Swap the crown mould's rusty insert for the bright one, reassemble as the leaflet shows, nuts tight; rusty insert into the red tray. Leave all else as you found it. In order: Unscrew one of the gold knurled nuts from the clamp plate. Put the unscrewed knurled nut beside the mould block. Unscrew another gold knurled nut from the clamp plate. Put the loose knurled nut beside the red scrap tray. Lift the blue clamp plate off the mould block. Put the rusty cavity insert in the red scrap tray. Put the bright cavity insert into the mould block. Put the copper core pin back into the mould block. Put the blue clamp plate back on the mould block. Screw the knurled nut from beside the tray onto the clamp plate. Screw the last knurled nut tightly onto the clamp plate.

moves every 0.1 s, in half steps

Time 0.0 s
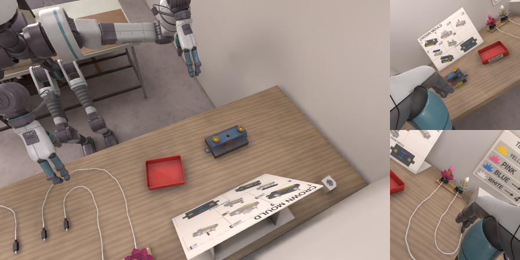C558 R384673326500600500544500410119t521486652i530630654m506630655e264642315 L494654432501600500456500590119t521513652i530370654m506370654e458682530

hold
hold
Li501500500m501500500
Li503500500m502500500
Li503500500m503500500
Li503499500
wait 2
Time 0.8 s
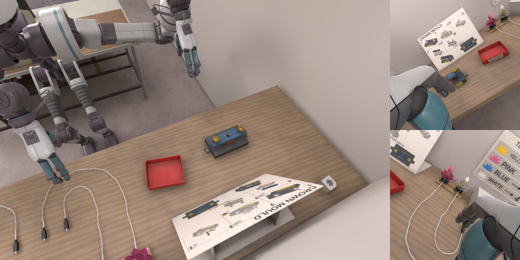C558 R384673326500600500544500410119t521486652i530629654m506630655e264642315 L494654432501600500456500590119t521514652i534370654m509370654e458682530

hold
hold
hold
Ri501500500m501500500
Ri503500500m502500500
Rm503500500
Ri503501500
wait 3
R500500498i500499500 L498500499i500501500
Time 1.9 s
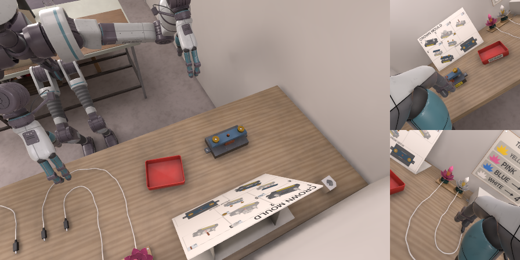C558 R384673326500600500544500410119t521486652i534630654m509630655e264642315 L494654432501600500456500590119t521514652i534370654m509370654e458682530

R492500492500498500500t500503501i500496501m500496500 L492506494500502500500t500497501i500504501m500504500
R481500482t500507501i500493501m500493500 L480512486500506500500t500493501i500507501m500507500
R465500465500494500500t500510501i500491501m500490500 L462522472500514500500t500490501i500509501m500510500
R453500450500492500500t500511500i500490500m500489500 L442532458500520500500t500489500i500510500m500511500
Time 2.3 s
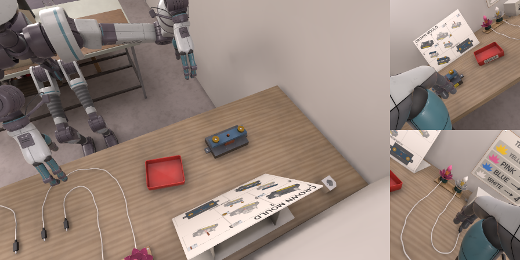C558 R381673322500600500546500411109t522493653i534622655m509623654e259644315 L490657429501600500461500592109t522507653i534378655m509377654e458683530

R444500440500490500500t500510500i500490500m500489500e424510500 L425544444500526500500t500490500i500510500m500511500
R442500438500490500500t500510500i500490500m500489500e420508503 L413552437500530502500t500490500i500510500m500511500
R440500439500490500500t500510500i500490500m500490500e419512505 L407558432499532502500t500490500i500510500m500511500
R440500439500490500500t500511500i500490500m500489500e426514508 L405558431499532502500t500489500i500511500m500511500
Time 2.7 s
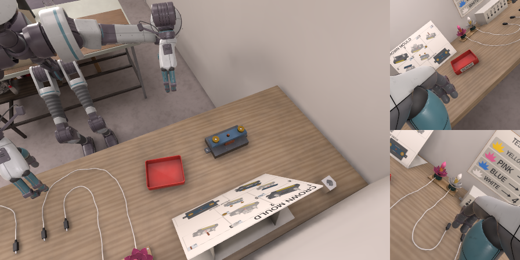C558 R370673311500600500552500414086t522505653i534611655m509611654e242646316 L475666418501600501478500598086t522495653i534389655m509389654e458685529

R440502439500490500500t500511500i500489500m500489500e426514510 L405558433499532502500t500489500i500511500m500511500
R442502438500490498500t500511500i500489500m500489500e431510513 L408556434499532502500t500489500i500511500m500511500
R442500440500490498500t500510500i500489500m500489500 L420550441499528502500t500490500i500511500m500511500
R447498445500492500500t500509500i500495500m500495500 L434540450499524502500t500491500i500505500m500505500
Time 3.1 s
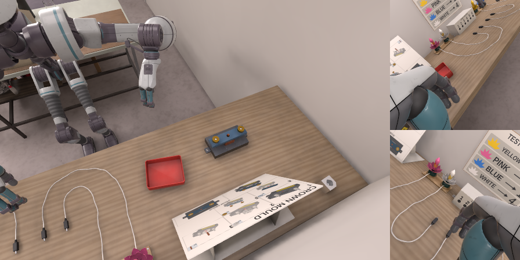C558 R357673298500600500558500419059t522518653i534597655m509597655e227649318 L455678404501600501501499600058t522482653i534403655m509403655e460678528

R461502458500494500500t500502500i500495500m500495500 L455528466499516502500t500498500i500505500m500504500
R477502475500496500500t500502500 L472518480499510502500t500498500
R489500488m500499500 L488508493
Rt501511499i499494499m500495499 L498502499t500490499i499506499m500505499
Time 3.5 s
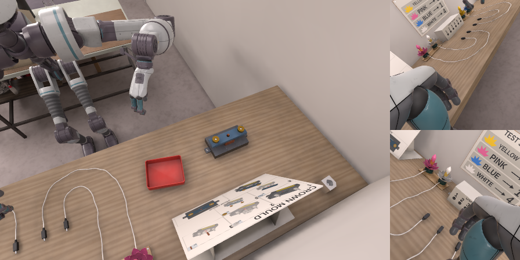C558 R349674290500600500562500421047t521523653i534590655m509591655e222650320 L446684398500600501512499599047t522477653i534410655m509409654e461673527

Rt500502500i500499500m500499500 Lt500498500i500500499m500501500
Ri500501500 Li500499500
hold
Rm500501500
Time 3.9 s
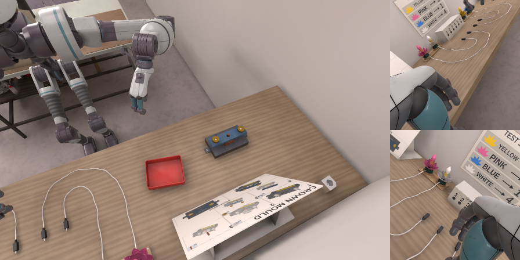C558 R349674290500600500562500421043t522526653i534590655m509589654e222650320 L446683398500600500512500599043t521474653i534410655m509410654e461673527

B500501501
B502504503
B504508507
B506513511
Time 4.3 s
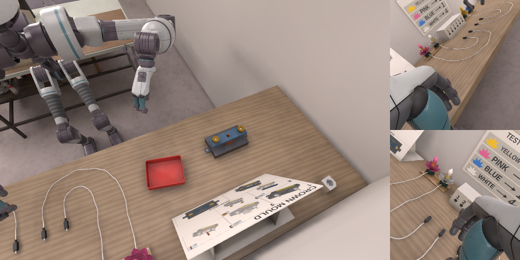C558 R354673290500600500563500422044t522526653i534590655m509590654e225650319 L449683400500600500511499599044t521474653i534410655m509410654e462673529

B508517515
B510521518
B511525521
B513528524
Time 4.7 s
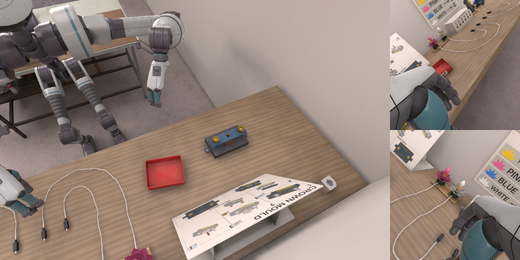C558 R375674294500600500567500426044t522526653i534590655m509590654e243650316 L464683409500600500505500600044t521474653i534410655m509410654e469673538

B514531526
L502502500 B515534528
B516536530
B517537532
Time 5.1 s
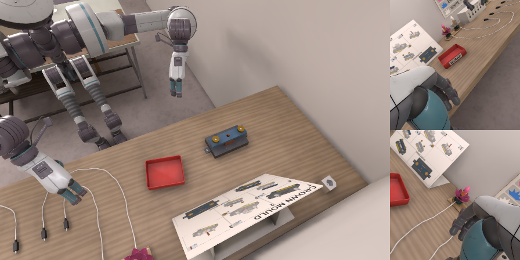C558 R407674303500600500573500432044t522526653i534590655m509590654e272650313 L486684425500600500496500600044t521474653i534410655m509410654e479673553

B517538533
B517539533
B517539533
B517539533
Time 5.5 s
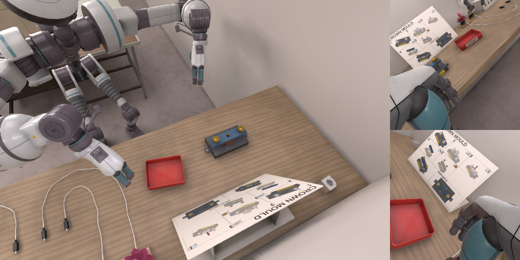C558 R438674314500600500579500438044t522526653i534590655m509590654e307650313 L506684442500600500488500599044t521474653i534410655m509410654e489673572

B516538532
B516536531
B515534529
B514531527
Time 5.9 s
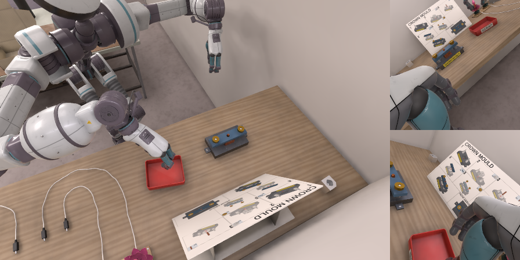C558 R474674331500600500585500447044t522526653i534590655m509590654e340650316 L528684466500600500477500597044t521474653i534410655m509410654e497673590

B513528524
B512525522
B510522519
B508518515
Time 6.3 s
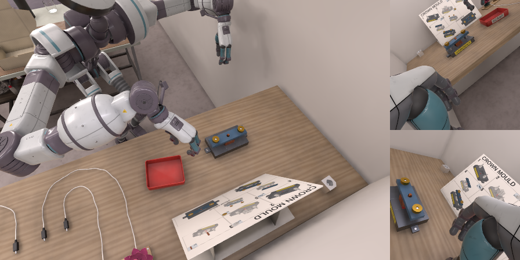C558 R494674343500600500588500452044t522526653i534590655m509590654e363650319 L540684481500600500471500596044t521474653i534410655m509410654e501673604

B506514511
B505509508
B503505505
hold
